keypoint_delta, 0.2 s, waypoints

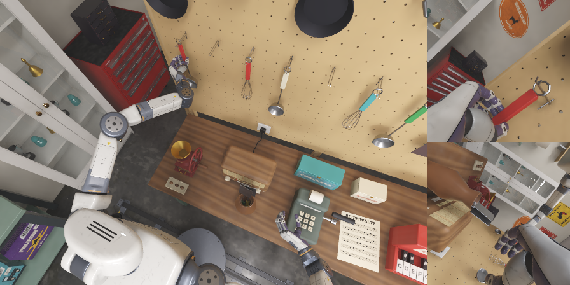R 228 1041 131, 17 15 97, -98 0 17, 44, tips 15 17 124, 21 76 125, 4 76 125, -13 76 122, -28 79 109. L -219 764 824, 41 0 91, 91 0 -41, 17, tips 15 -33 124, 21 -65 125, 4 -64 126, -12 -59 122, -28 -61 109. Camera 1392, -9 90 43, 100 10 0

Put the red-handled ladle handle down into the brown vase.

R500500500504500499496500501t500500500 L499500497487500507513500495t502483494i500509497m500507497r500500500l501500500
